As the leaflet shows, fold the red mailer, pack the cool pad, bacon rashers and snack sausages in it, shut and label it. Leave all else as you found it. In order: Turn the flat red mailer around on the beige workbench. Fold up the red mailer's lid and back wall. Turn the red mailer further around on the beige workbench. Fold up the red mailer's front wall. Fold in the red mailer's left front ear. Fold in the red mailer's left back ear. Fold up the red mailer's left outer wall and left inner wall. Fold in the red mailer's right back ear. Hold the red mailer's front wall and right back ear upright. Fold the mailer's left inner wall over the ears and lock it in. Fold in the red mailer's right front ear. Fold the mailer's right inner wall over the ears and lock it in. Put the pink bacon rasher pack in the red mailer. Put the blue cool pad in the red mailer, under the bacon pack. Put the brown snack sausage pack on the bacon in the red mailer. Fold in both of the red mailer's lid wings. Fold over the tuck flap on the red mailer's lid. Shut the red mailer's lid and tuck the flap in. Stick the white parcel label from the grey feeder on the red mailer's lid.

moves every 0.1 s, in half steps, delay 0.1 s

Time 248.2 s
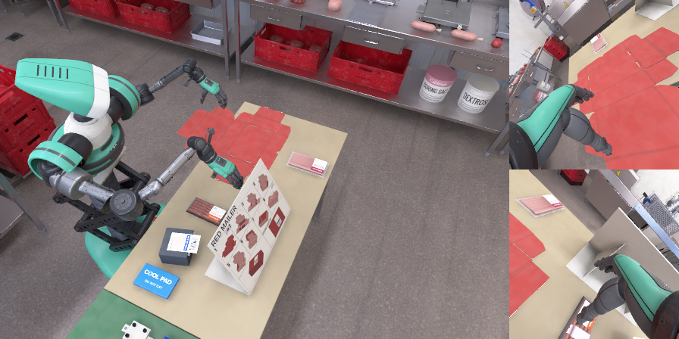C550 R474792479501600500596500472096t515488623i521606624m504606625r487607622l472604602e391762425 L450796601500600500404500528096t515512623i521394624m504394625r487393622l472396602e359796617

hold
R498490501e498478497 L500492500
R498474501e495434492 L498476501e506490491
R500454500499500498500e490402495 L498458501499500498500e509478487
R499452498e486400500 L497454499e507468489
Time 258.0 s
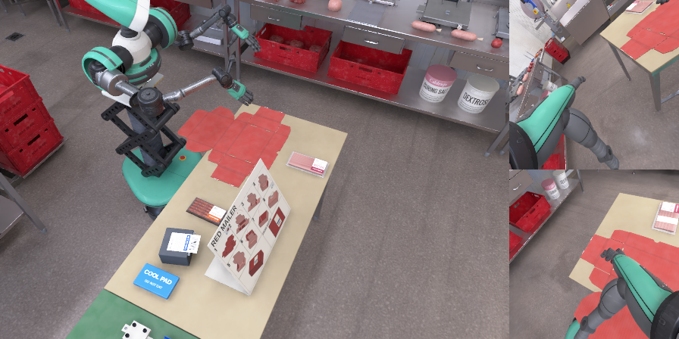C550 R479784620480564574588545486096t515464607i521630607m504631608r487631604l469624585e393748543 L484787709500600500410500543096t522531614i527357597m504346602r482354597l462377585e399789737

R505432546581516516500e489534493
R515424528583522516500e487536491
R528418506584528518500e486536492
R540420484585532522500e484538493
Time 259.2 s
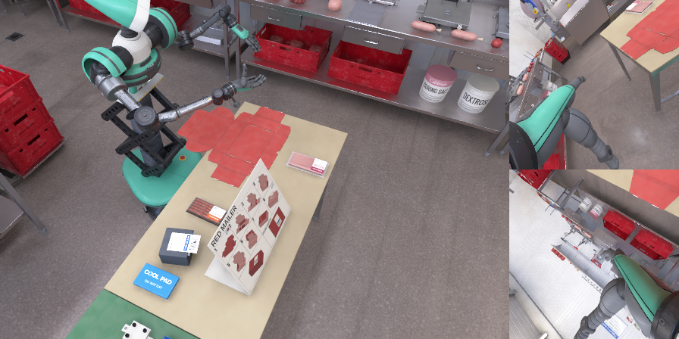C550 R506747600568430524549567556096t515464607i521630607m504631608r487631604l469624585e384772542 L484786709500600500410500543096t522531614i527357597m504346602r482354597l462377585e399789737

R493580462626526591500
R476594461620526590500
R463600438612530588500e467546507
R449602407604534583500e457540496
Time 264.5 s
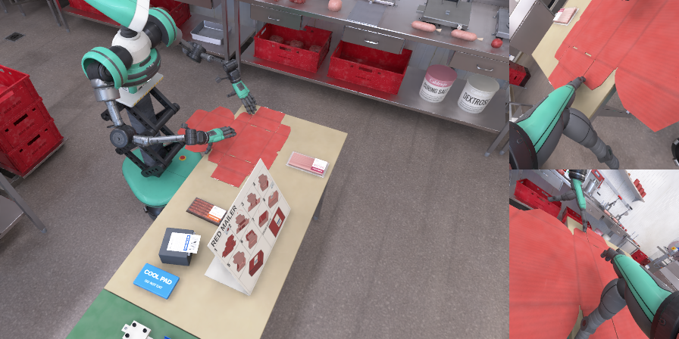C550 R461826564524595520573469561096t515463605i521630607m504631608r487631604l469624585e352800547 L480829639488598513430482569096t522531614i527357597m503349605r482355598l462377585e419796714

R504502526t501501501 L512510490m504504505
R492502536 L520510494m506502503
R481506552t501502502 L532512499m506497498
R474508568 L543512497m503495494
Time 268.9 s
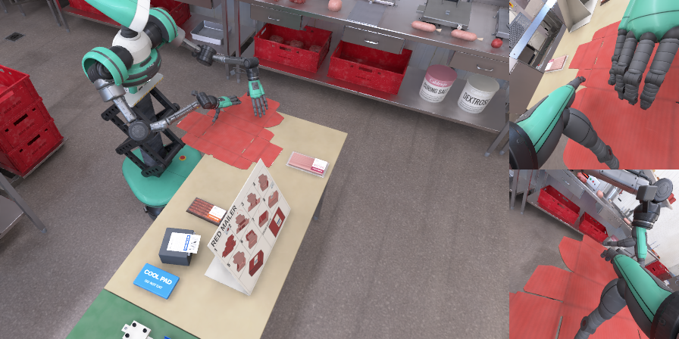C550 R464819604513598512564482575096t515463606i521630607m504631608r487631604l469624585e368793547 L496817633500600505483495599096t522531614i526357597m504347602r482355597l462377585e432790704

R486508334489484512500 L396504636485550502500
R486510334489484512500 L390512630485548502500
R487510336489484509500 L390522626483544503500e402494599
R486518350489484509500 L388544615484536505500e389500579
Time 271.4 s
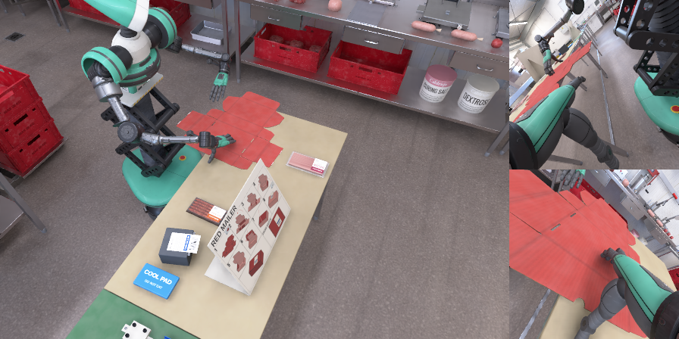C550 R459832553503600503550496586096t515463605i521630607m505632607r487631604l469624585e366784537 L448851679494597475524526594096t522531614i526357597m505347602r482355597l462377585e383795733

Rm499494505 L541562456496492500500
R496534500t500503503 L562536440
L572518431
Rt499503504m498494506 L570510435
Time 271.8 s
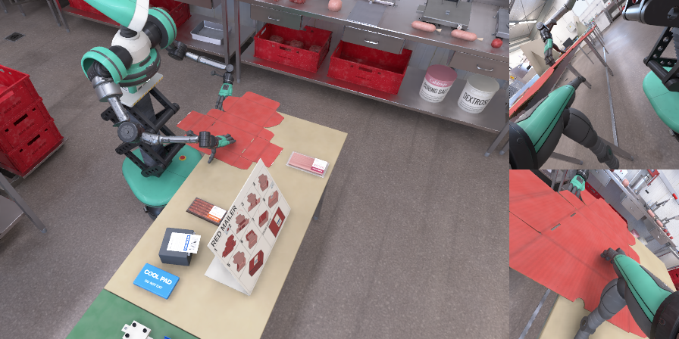C550 R459832553504600502550496586096t516463605i521630607m505632607r487631604l469624585e366784536 L458860668494596473521528594096t522531614i526357597m505347602r482355597l462377585e393801724

Ri500500501m498493506 L550482459
Rt499504504 L529454489
Rm498492506 L516438507
L515434505
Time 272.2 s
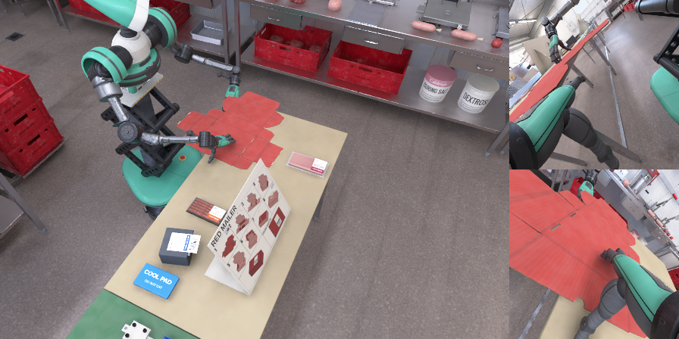C550 R459832553504600502550496586096t515463605i521630607m504632607r487631604l469624585e366784536 L465853663495596473521528594096t522531614i526357597m505347602r482355597l462377585e399800723

Rt499504504i500499500 L520426487
Rm498491506 L523420465
L530424439501496502500
L536434421504492502500
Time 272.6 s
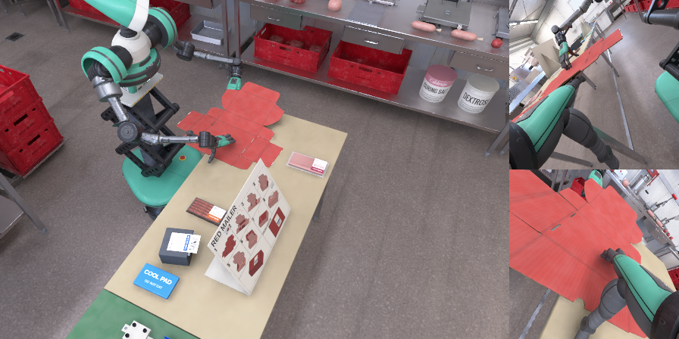C550 R459832553504600503550496586096t515463605i521630607m504632607r487631604l469624585e366784536 L469837658495596473520527594096t522531614i526357597m505347603r482355597l462377585e404799723

Rm498491507 L538448422507494500500m499499499
Rm498490507 L536458433511498498500m499498498
L534466441511500498500i500498498m498497496
Rt499505504 L534466438512500497500i500497497m499497496
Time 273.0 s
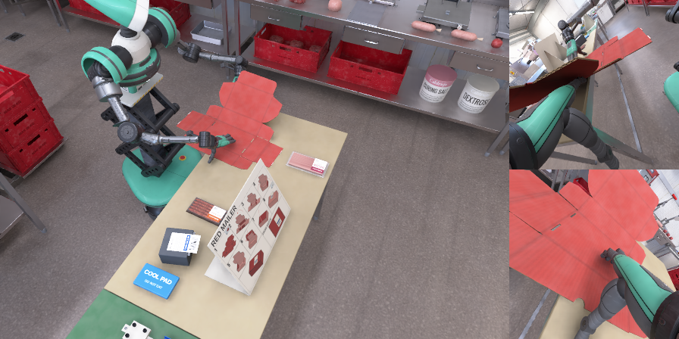C550 R459832553504600503550496586096t515463605i521630607m504632607r487631604l469624585e366784536 L476828644496598480518520596096t522531614i527358599m504347602r482355597l462377585e414798716

L534460422517504497500i500496496m500497496
Rm499489507 L535452405523508495500i500495494m501496495
L532456400527512495500i500495493m502496494
L527466408527512495500
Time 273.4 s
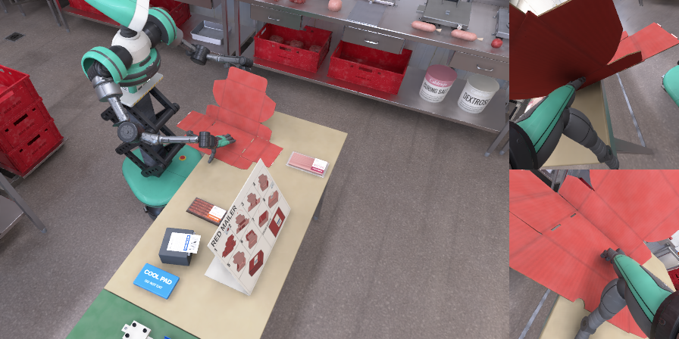C550 R459832553504600503550495586096t515463605i521630607m504632608r487631604l469624585e366784536 L482819628499600496523504597096t522531614i527355596m505347602r482355597l462377585e429793703

L513478419526510493500i500495493m501496495
L501486426528508492500m499497497
Rm498488507 L492496434530508491500i500499498m498500501
L486502440531508490500i500503504m496502504
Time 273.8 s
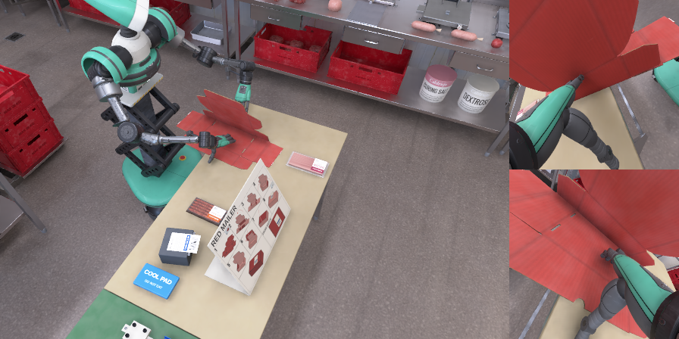C550 R459832553504600503550495586096t515463605i521630607m504632608r487631604l469624585e366784536 L483815614505599516528484594096t522531614i527351590m506347602r482355597l462377585e438786688

R497534499 L483510450530506491500i500505506m495503505
Rm499488507 L483512458526502493500m495502503
L487520468520500494500m496499499
R497536499m499488507 L490532473517500497500m496494493
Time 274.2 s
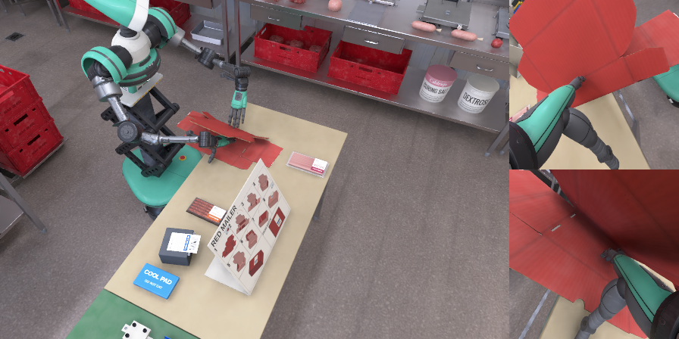C550 R459832554504600503550495586096t514463605i521629607m503631608r487631604l469624585e366784537 L480814608511595530529468590096t522531614i527356596m504352609r482355597l462377585e440783679

Rt500505505 L493534481m496494493
R500538500 Lm497494493
Rm501490507
Rt501505505m501491507 L497530488514502500500m499494493
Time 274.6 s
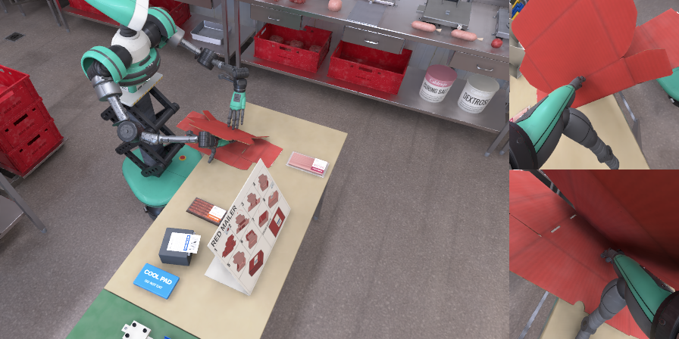C550 R459832554505600503550495586096t514463605i521629607m502628608r487631604l469624585e366784537 L480814607512595529528469591096t522531614i527356596m503353609r482355597l462377585e440783678

Rm501491507 L499528491514502500500m499494493
Rm502492506 L509518511503502505500m500494493
L521508534491500508500m501495493
Rm501492506 L527504547482498509500m503494492
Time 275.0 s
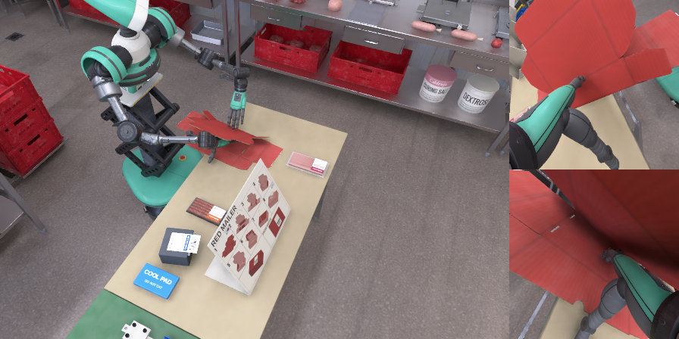C550 R459832553504600504551495586096t516463605i521629607m504629609r487631604l469624585e366784536 L481815609509597524530475592096t522531614i527356596m504349605r482355597l462377585e440785682

Rm500492506 L525504551476494510500m503493491
L517510558476492510500m502492490
L510512562479494508500m501495494
Rm500493506 L499514567486496504500m500500501
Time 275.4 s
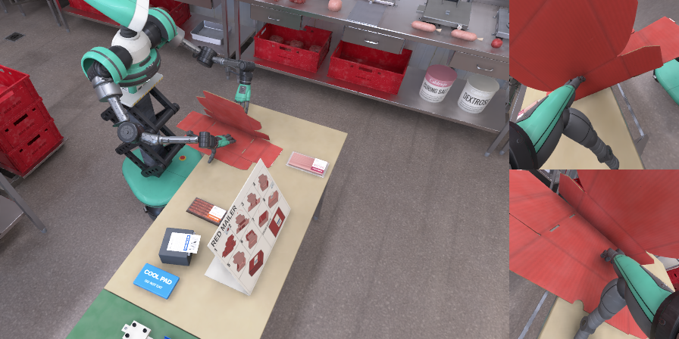C550 R459832553504600503551495586096t516463605i521629607m505629609r487631604l469624585e366784536 L484816620502600506527493596096t522531614i527356596m506342595r482355597l462377585e435789694

Rt498506505 L490516570492496503500m498505508
Rm499493505 L481526578495496503500m498507509
R494536501 L472536586495500503500e445520574
R496516500 L449532607493504504500m500501501e426516593
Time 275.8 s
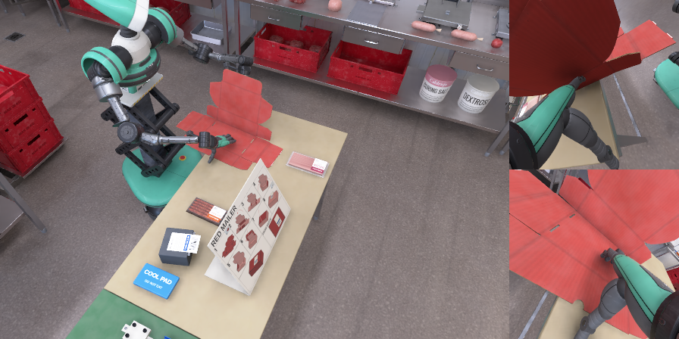C550 R459832553504600503551495586096t515463605i521629607m504629609r487631604l469624585e366784536 L479820636501600500525500597096t522531614i527356596m504348604r482355597l462377585e427793709

R496492500m499494505 L423522626492508505500e406504613
R498478501 L395506622489510505500m500498498e386492616
R498468504494500501500m500495503 L371494602485510507500e370488598
R497474518484502493500t501497498m500503497 L355486563484512508500e367494567
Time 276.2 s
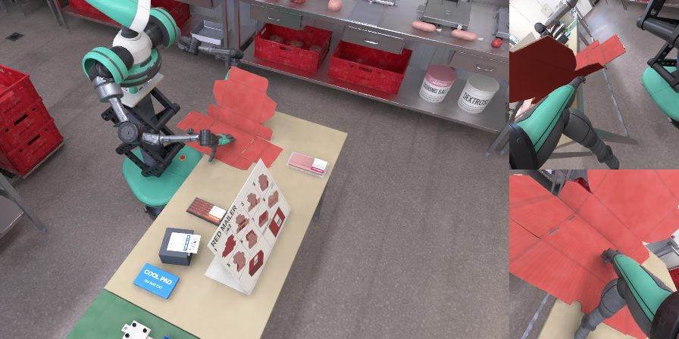C550 R459828554502600501550498586096t514468610i521629607m503624613r487631604l469624585e366783535 L459822659498600491530509595096t522531614i527356596m504346602r482355597l462377585e404792732

R496486535471506488500t501496497m501506496 L352484517482512509500
R496494547465506482500t501496497m501506496 L371486449484510508500
R498496546464506480500t500498498 L396490391486506508500
R498506539471504483500 L415494357489504509500
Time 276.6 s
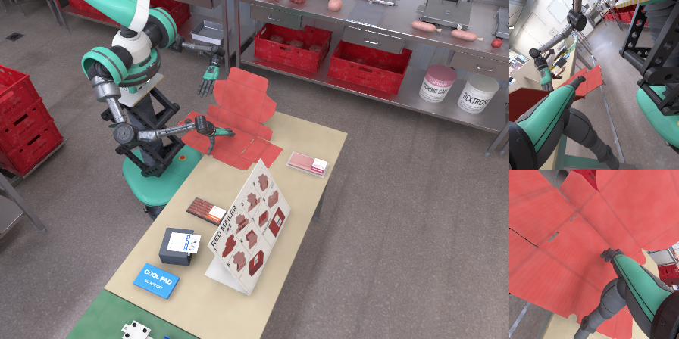C550 R459826561513597478555511583096t515464607i521629607m504630609r487631604l469624585e361784533 L432819652493598480536521591096t522531614i527356596m504346602r482355597l462377585e386794734

R499516529478504488500t500499499 L426498348490502506500e521546440
R501514516489502493500 L433500341493498504500e524554419
L438502338494494501500e522558399
Rm500500499 L442504336494494501500e518554385
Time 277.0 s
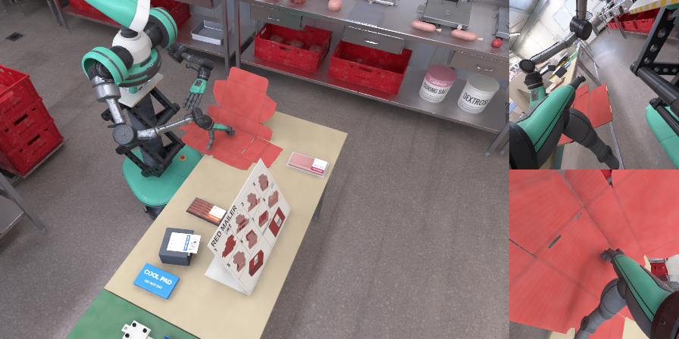C550 R459827564518593468557516580096t515464606i521629607m504630609r487631604l469624585e359786534 L419819620491597476534526590096t522531614i527356596m504346602r482355597l462377585e391804719

L444506335494494501500e510548376
L445504334494494501500e504534370
L445504334494494501500e525516383
L444504335493494500500e563498397
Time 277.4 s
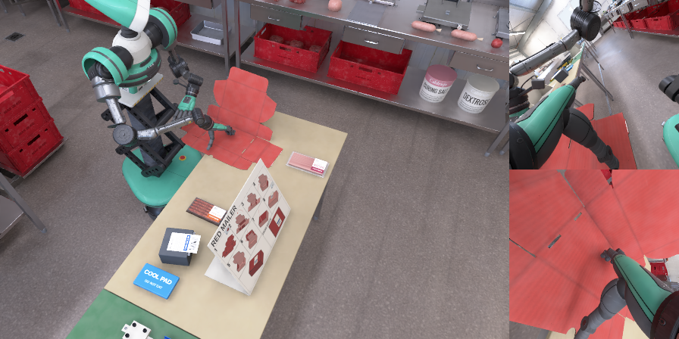C550 R459827564518593469557516581096t515464606i521630607m504630608r487631604l469624585e359786534 L407820587490596473530529591096t522531614i527356596m504346602r482355597l462377585e395812693

L448504346494494499500e581482407
L467502403e556484439
Ri501500500 L487500461e523490476
hold
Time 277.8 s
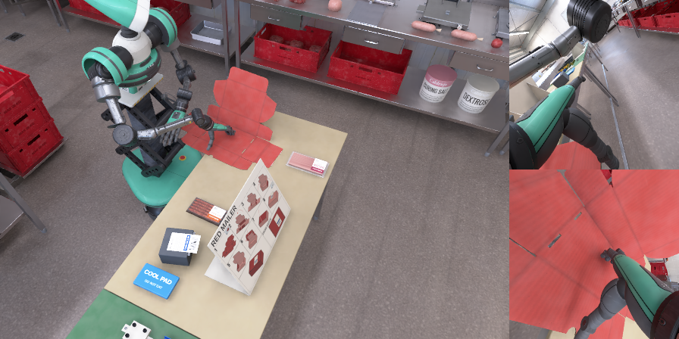C550 R459828564518593469557516581096t515464606i521630607m504630608r487631604l469624585e359786534 L400821566491595472528530591096t522531614i527356596m504346602r482355597l462377585e406809680

hold
R500500504 L504526502e508498514
R501502506 L506548506e508498521
R503508505 L508554509
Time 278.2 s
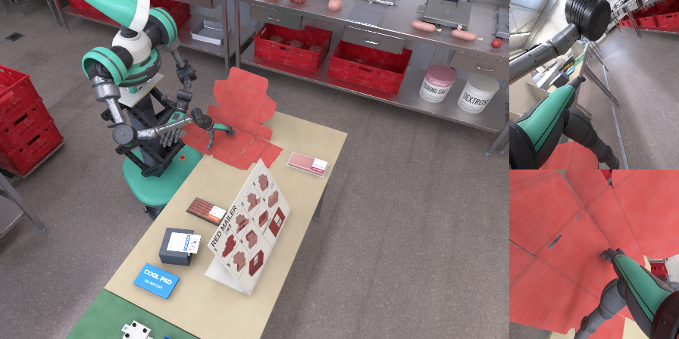C550 R459828565518593469557516581096t515464606i521630607m504630608r487631604l469624585e360786534 L401826566491595471528530591096t522531614i527356596m504346602r482355597l462377585e407809683

R501514502 L507540515
R498514501 L512524530500498500500
Ri501499501 L518508548500496500500
R500510500 L525502567500494500500
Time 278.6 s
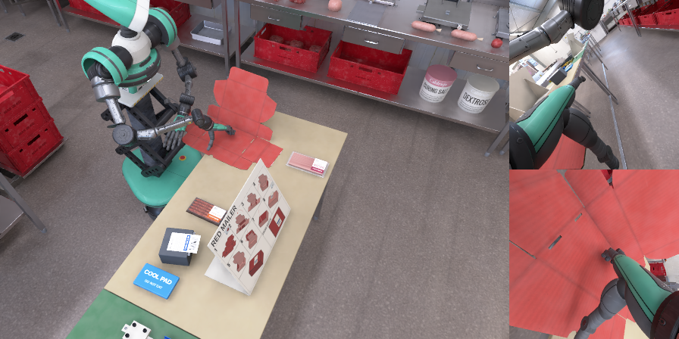C550 R459828565519594470557514581096t515464606i519631606m504630608r487631604l469624585e359786535 L403831572491595470527531591096t522531614i527356596m504346602r482355597l462377585e407809690

L531500580500492500500
Ri503497503 L537500585500490500500
Ri503496504 L540500583500490500500t500502499
Ri504495505m500500501 L547500579500490500500
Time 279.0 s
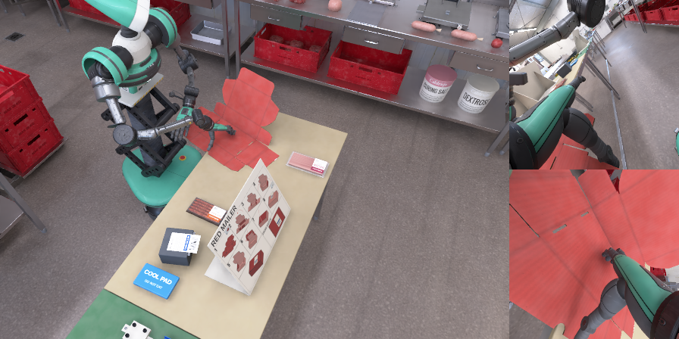C550 R460829565519594470557514581096t515464606i520633604m504631607r487631604l469624585e359786535 L410831589494595469521531593096t522531614i527356596m504346602r482355597l462377585e407805707

Ri504493505 L553500578501490502500
Rm500499501 L560500573503490501500t500504497e508464568
Ri504492505 L565502570502492499500t501505496e508462561
Ri504492505 L571500564500492500500t502504496
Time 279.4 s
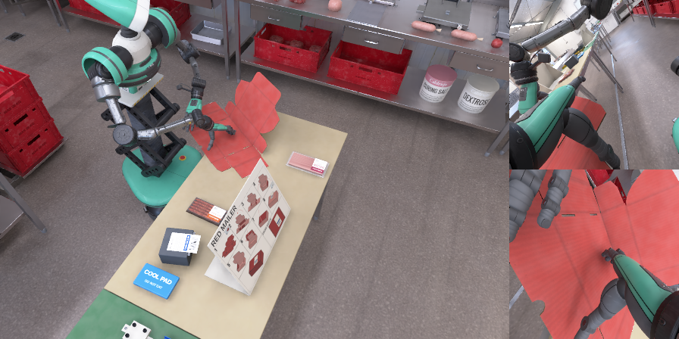C550 R460829565519594470557514581096t515464606i520632605m504630608r487631604l469624585e359787535 L422831604496595469514531594096t524532613i527356596m504346602r482355597l462377585e408798722

Ri504492506 L576500561500490500500t501502499
Ri504492506 L579500554500490500500t495499501
L581502551502490499500t487496502
Ri504492506 L587500545502490499500t484495501
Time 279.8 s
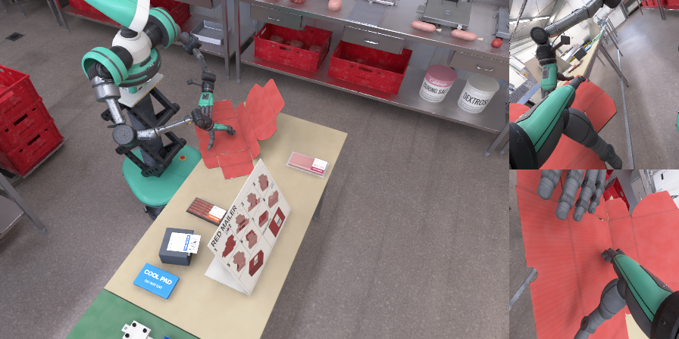C550 R460828565519594471558514581096t515464606i520631606m504630608r487631604l469624585e359786535 L438831616498595469507531595096t523532613i527356596m504346602r482355597l462377585e411789731

Ri505492505 L590500538501492502500t489496501
L593500531500492500500t499500501
L594500526500492500500t505502500
L597500519500490500500t502502499
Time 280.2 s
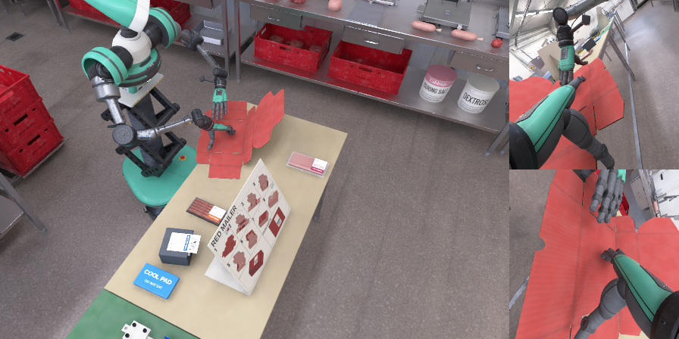C550 R460828565519594471558513581096t515464606i520630607m504630608r487631604l469624585e359786535 L456831623500595469501531595096t518529615i527356596m504346602r482355597l462377585e415787731

Ri505493505 L594500514500490500500t494498500
L578500508500492500500t494498501
L556500503502496499500t498500500
L531500500502498499500
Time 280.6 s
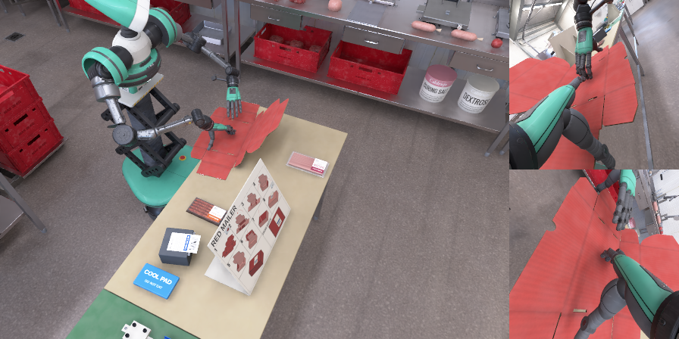C550 R460828565519594471558513581096t515464606i521629607m504630608r487631604l469624585e359786535 L472831625501595469496531595096t517529615i527356596m504346602r482355597l462377585e419788726

L509500499t498500500
Ri505494504 L489500505t497500500
L478500509
L482502509t497500500
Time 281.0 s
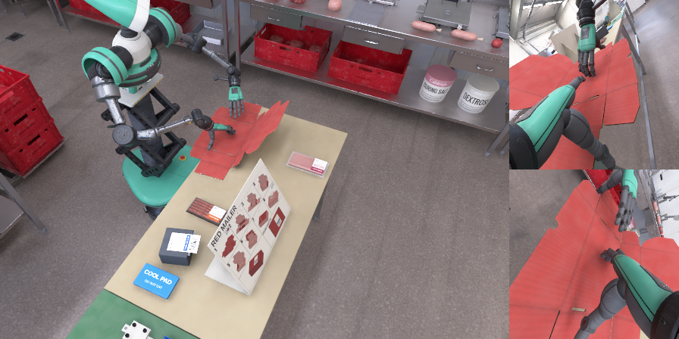C550 R460828565520594471558513581096t515464606i521629607m504630608r487631604l469624585e359786535 L471831626502595469495531595096t515529615i527356596m504346602r482355597l462377585e418788727

L492500503t503502499
Lt506503499
Lt507503499
R498508497 L495500503500498500500t504502499
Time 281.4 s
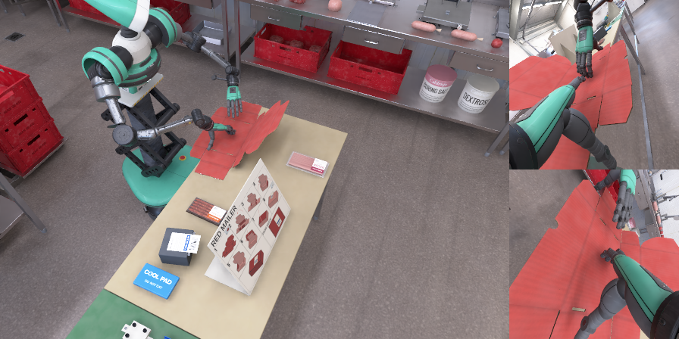C550 R460828565519594471558513581096t515464606i521629607m504630608r487631604l469624585e359786535 L470831626502595469495531595096t520528616i527356596m504346602r482355597l462377585e418787728

R498496497 L461500513503490501500
R500484496496498505500i505494504 L423498524506480501500
R508482490505492511500 L400498529506476501500
R522488482518486517500i501499501 L393496529506476501500e445454563
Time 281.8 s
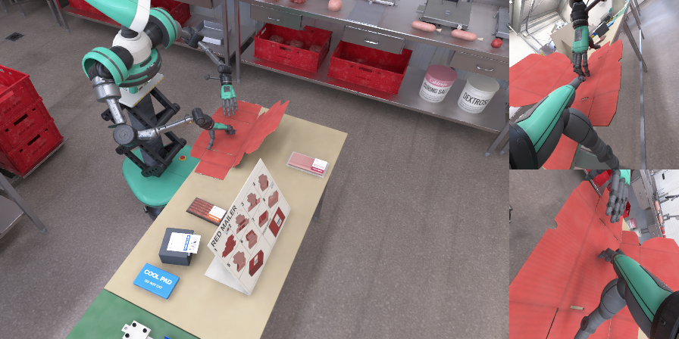C550 R460826564517595472555514582096t515464606i526624611m504630608r487631604l469624585e361785534 L458831631505596472484528595096t522531614i527356596m504346602r482355597l462377585e411781739

R535498476530480521500i497504497 L394498526506478501500e433470551
R538506474535478523500i496505497 L397500524506478501500e415492537
R537508477533480522500i496505497 L411512516507478503500e402522517
R531506481528484518500 L422526507507478503500e391544493
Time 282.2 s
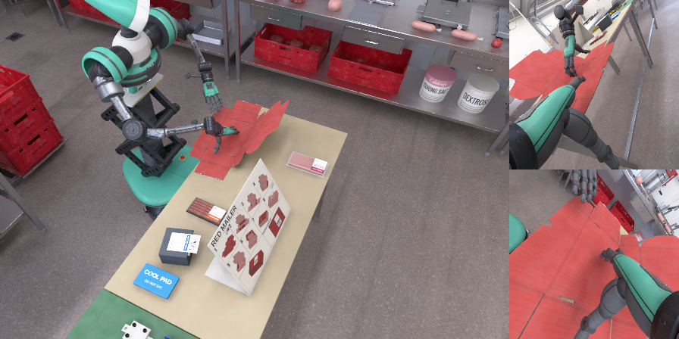C550 R467827561504600496541502591096t515464606i522629608m504630608r487631604l469624585e375780540 L437831635508597476469525592096t522531614i527356596m504346602r482355597l462377585e395778746

R517510489516490511500i499501499 L421548498507480503500
R504514495 L418564493507482503500
R499518498 L445576476506482501500
R499518498 L480576453503484501500
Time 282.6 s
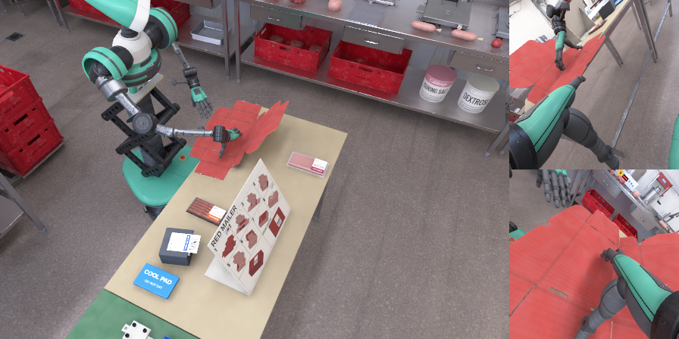C550 R469829560499600503537497593096t515464606i521630607m504630608r487631604l469624585e381777544 L423843634510598481455521587096t522531614i527356596m504346602r482355597l462377585e371789739

R502514499 L510556425500486500500
L521530413500488500500
L516510438500492500500
hold
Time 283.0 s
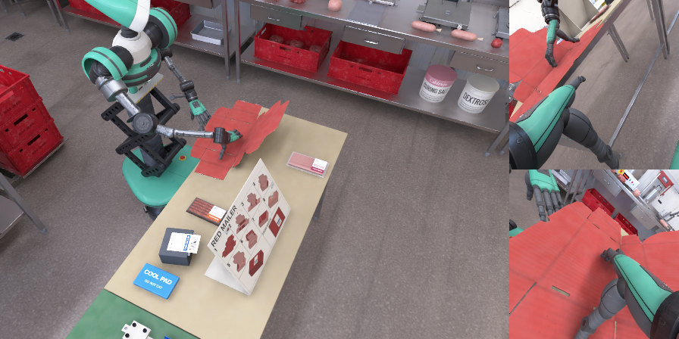C550 R469831560499600503537497593096t515463606i521630607m504630608r487631604l469624585e382778544 L426851619511598483448520583096t522531614i527356596m504346602r482355597l462377585e366802721

L500500500
hold
hold
R499500498
